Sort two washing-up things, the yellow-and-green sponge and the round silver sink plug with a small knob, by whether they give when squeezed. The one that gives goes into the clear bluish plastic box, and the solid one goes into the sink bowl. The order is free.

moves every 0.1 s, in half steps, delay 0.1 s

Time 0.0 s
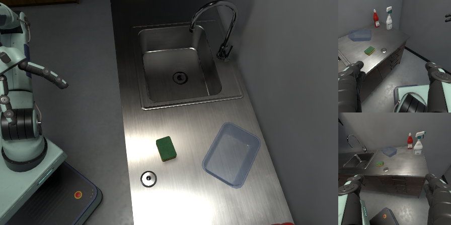C564 R414671223574554540531525408152t500408677i515590678m485590678e277633220 L405675342555565448440489421152t500592677i515409678m485409678e352695437

hold
L511510496502502499500t500496500i500504500m500504500
L530524489504506499500t500493500i500508500m500508500
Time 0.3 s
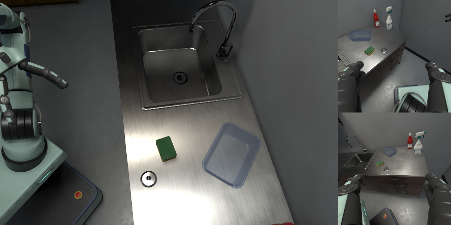C564 R414671223574554540531525408152t500408677i515590678m485590678e277633220 L405675342555565448439489421152t500592677i515409678m485409678e352695437

L549540483506512498500t500490500i500510500m500510500
L562552477510514497500t500490500i500510500m500510500e551508509
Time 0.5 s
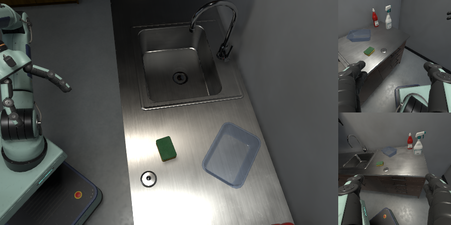C564 R413671223574554540531525408152t500408677i515590678m485590678e277633220 L409679340554566448437490423148t500586677i515416678m485416678e353695438

L570560474510516497500t500491500i500510500m500510500e555510508
L575562473510516497500t500493500i500510500m500510500e556508506
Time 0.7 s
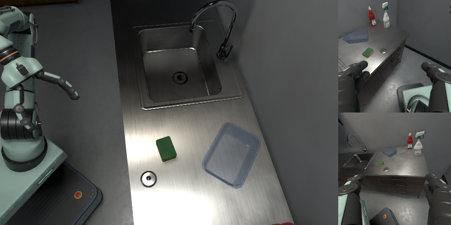C564 R414671223574554540531525408152t500408677i515590678m485590678e277633220 L416684338552567447433494426135t500580677i515422678m485422678e359696439

L577564472511516496500t500494500i500511500m500511500e557504503
L577564472511516496500t500494500i500511500m500511500e556498499
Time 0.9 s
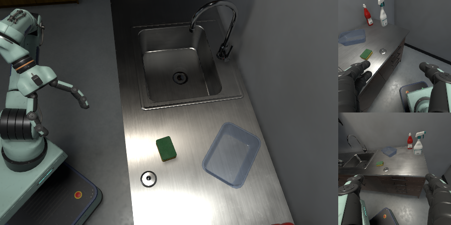C564 R414671223574554540531525408152t500408677i515590678m485590678e277633220 L424691335549569446428497430125t500575677i515428678m485428678e365697439

L577566472511518496500t500493500i500511500m500511500e556498498
L577564472511518496500t500493500i500511500m500511500e555496496
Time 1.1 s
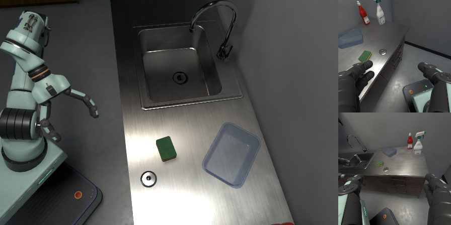C564 R414671223574554540531525408152t500408677i515590678m485590678e277633220 L432698332546571446424500435114t500572677i515435678m485435678e371696439

L579564472511516495500t500492500i500511500m500511500e556492491
L579564472511516495500t500492500i500511500m500511500e557490489
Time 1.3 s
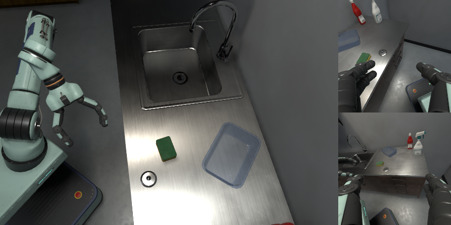C564 R414671223574554540531525408152t500408677i515590678m485590678e277633220 L440705329543573446420503441103t500567677i515442678m485442678e377696439

L577564472511516496500t500491500i500512500m500512500e559488488
L577564472511516496500t500491500i500512500m500512500e562488485
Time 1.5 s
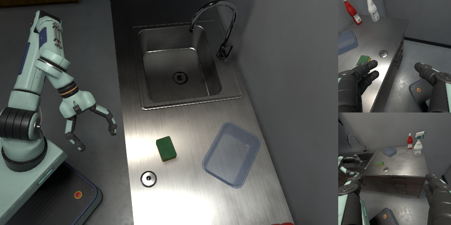C564 R414671223574554540531525408152t500408677i515590678m485590678e277633220 L448712326540574446416507446091t500562677i515448678m485448678e383695437

L579564472511516495500t500491500i500512500m500512500e563488481
L579564472511516495500t500491500i500512500m500512500e564488478
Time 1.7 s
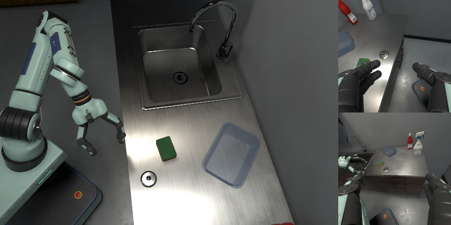C564 R414671223574554540531525408152t500408677i515590678m485590678e277633220 L456719323537576447413509452079t500557677i515456678m485456678e390693436

L577562472511514495500t500491500i500512500m500512500e567488473
L576560475509514495500t500490500i500512500m500512500e566492471
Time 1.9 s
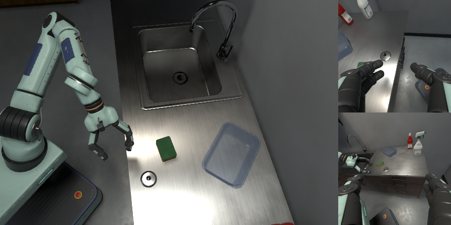C564 R414671223574554539531525408152t500408677i515590678m485590678e277633220 L464726320535578448410512458066t500551677i515463678m485463678e397692433

L570556476510514497500t500489500i500506500m500506500e563496472
L563552479510512497500t500489500i500505500m500505500e558498472
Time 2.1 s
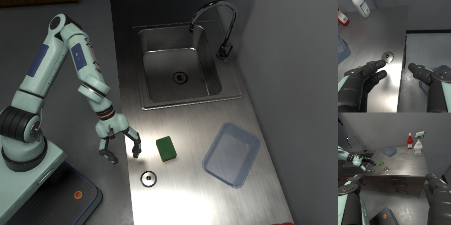C564 R414671223574554539531525408152t500408677i515590678m485590678e277633220 L472732317533579448408514464053t500545677i515470678m485470678e405691430

L553542482507510496500t500489500
L543534485505510496500t500489500
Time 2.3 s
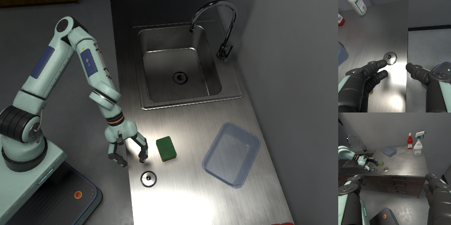C564 R414671223574554540531525408152t500408677i515590678m485590678e277633220 L478738315531581450406516469044t500538677i515472678m485472678e411691427

L531522491505506496500t500496499i500503499m500503499
L515510495t500492497i500507498m500507498
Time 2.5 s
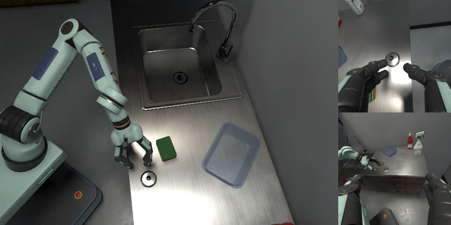C564 R414671223574554540531525408152t500408677i515590678m485590678e277633220 L481740313530581450406517471038t500533677i515473678m485473678e416692425

L502502499t500498500i500500499m500500499
Lt500498500i500498500m500498500
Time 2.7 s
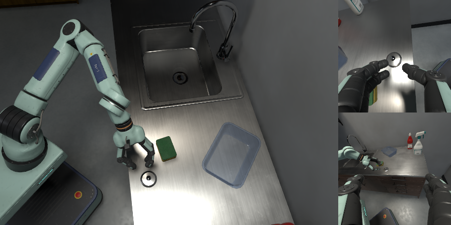C564 R414671223574554540531525408152t500408677i515590678m485590678e277633220 L483742313530582451406518473033t500530676i515475678m485475678e417691424

Li500496501m500496501
L503502495m500498501
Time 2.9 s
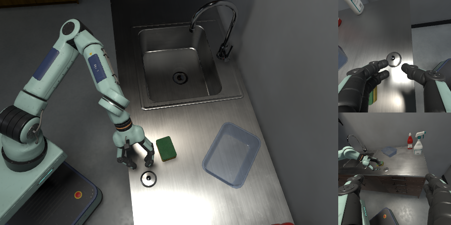C564 R414671223574554540531525408152t500408677i515590678m485590678e277633220 L483742313530582451406518472032t500529676i515474677m485474677e417691424

L513512479
L523524466
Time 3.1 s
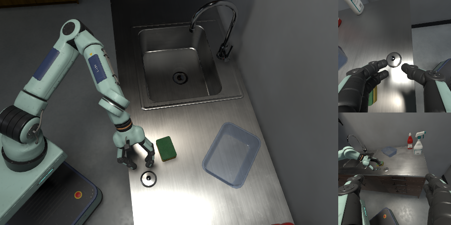C564 R414671223574554540531525408152t500408677i515590678m485590678e277633220 L483742312530582451406518472033t500529676i515473678m485473678e417691424

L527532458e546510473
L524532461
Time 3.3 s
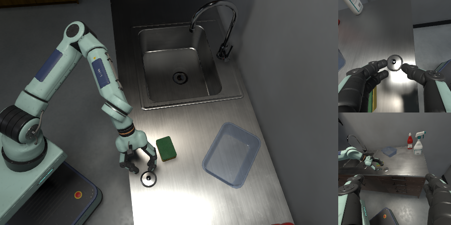C564 R414671223574554540531525408152t500408677i515590678m485590678e277633220 L486745308530582451406518472033t500529676i515473678m485473678e421691421

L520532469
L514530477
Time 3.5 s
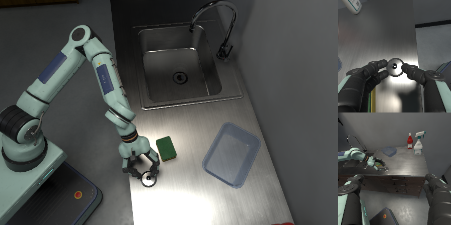C564 R414671223574554540531525408152t500408677i515590678m485590678e277634220 L489748304530582451406518472033t500529676i515473678m485473678e426693418

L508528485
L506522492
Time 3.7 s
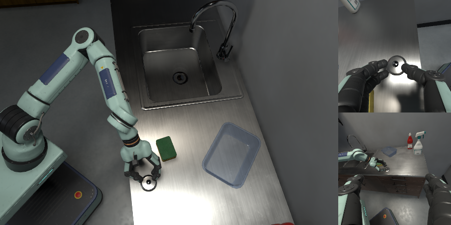C564 R414671223574554540531525408152t500408677i515590678m485590678e277634220 L490752302530582451406518472033t500529676i515473678m485473678e429693416

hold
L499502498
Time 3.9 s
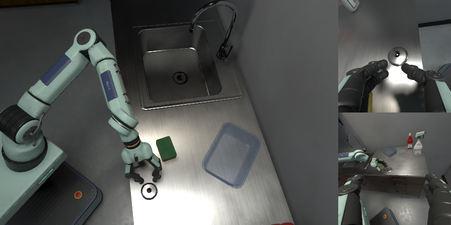C564 R414671223574554540531525408152t500408677i515590678m485590678e277634220 L490754301530582451406518472033t500529676i515473678m485473678e430694415

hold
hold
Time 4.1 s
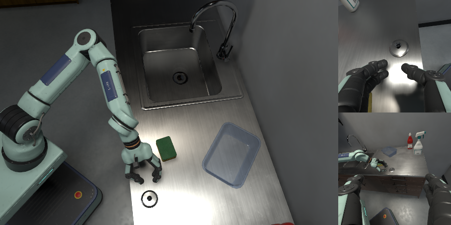C564 R414671223574554540531525408152t500408677i515590678m485590678e277634220 L490754301530582451406518472033t500529676i515473678m485473678e431695415

L500496500
L501478491
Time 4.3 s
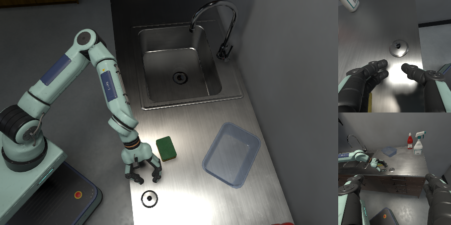C564 R414671223574554540531525408152t500408677i515590678m485590678e277634220 L490754301530582451406518472033t500529676i515473678m485473678e431694415

L502458480
L503460455e526482469
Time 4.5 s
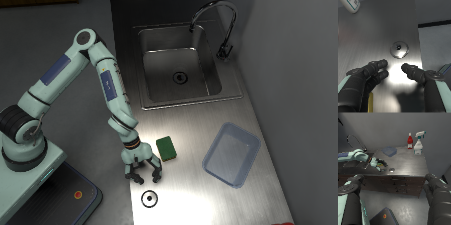C564 R414671223574554540531525408152t500408677i515590678m485590678e277634220 L490751300530581451406518472033t500529676i515473678m485473678e431693415

L505478436498500501500e541488456
L506496431e545492450
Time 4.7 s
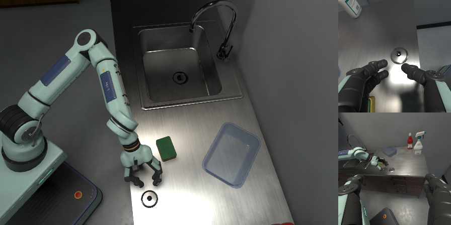C564 R413671223574554540531525408152t500408677i515590678m485590678e277633220 L491747295530581450406518472033t500529676i515473678m485473678e433691412

L506506438e540496454
L502520453e533506465
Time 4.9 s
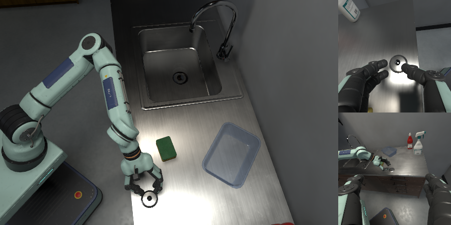C564 R414671223574554540531525408152t500408677i515590678m485590678e277633220 L492747287530581450406518472033t500529676i515473678m485473678e438690406

L501530468e525514478
L502530485
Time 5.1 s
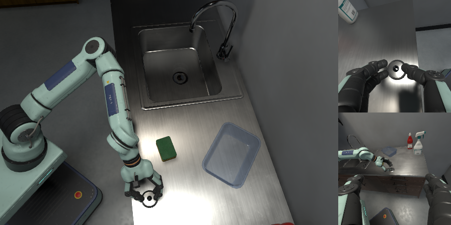C564 R414671223574554540531525408152t500408677i515590678m485590678e277633220 L492749284530581450406518472033t500529676i515473678m485473678e442690402

L500524494
L499514498
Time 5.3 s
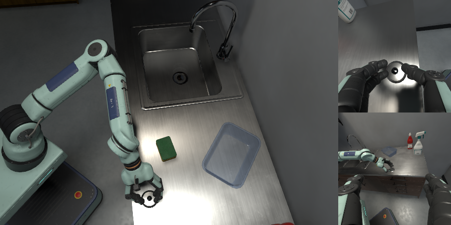C564 R414671223574554540531525408152t500408677i515590678m485590678e277633220 L492753282530581450406518472033t500529676i515473678m485473678e443692401

hold
hold
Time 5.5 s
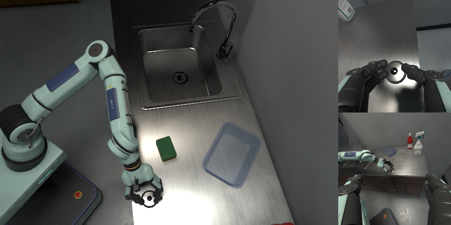C564 R414671223574554540531525408152t500408677i515590678m485590678e277633220 L492754281530581450406518472033t500529676i515473678m485473678e444693401

hold
Lt500497500i500503500m500504500
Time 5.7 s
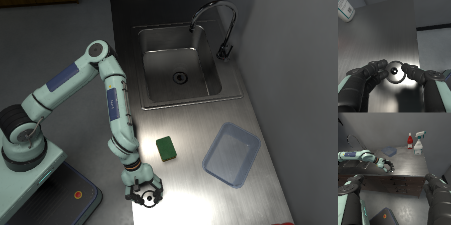C564 R414671223574554540531525408152t500408677i515590678m485590678e277633220 L492754281530581450406518472033t500529676i515473678m485473678e444693401

Lt500496500i500505500m500505500
Lm500505500
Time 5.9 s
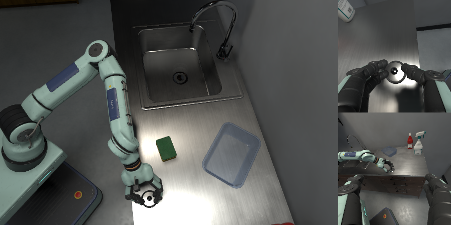C564 R414671223574554540531525408152t500408677i515590678m485590678e277633220 L492754281530581450406518472030t500527676i515474678m485474678e444693401

Lt500496500i500505500m500505500
Lt500496500i500505500m500505500
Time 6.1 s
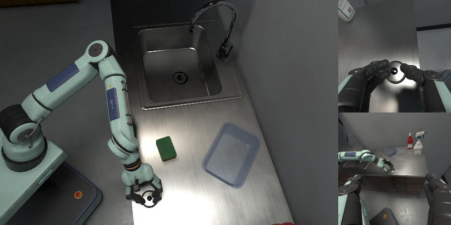C564 R414671223574554540531525408152t500408677i515590678m485590678e277633220 L492754281530581450406518472025t500525676i515477678m485477678e444693401

Lt500496500i500505500m500505500
Lt500496500i500505500m500500499
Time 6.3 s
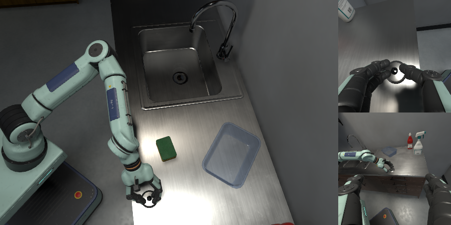C564 R414671223574554540531525408152t500408677i515590678m485590678e277633220 L492754281530581450406518472020t500522676i515480678m485480678e444693401

Lt500496500i500505500m500499500
Lt500496500i500505500
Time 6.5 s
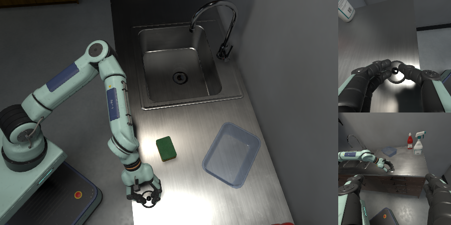C564 R414671223574554540531525408152t500408677i515590678m485590678e277633220 L492754281530581450406518472016t500520676i515483678m485481678e444693401

Lt500496500i500505500
Lt500501500i500505500
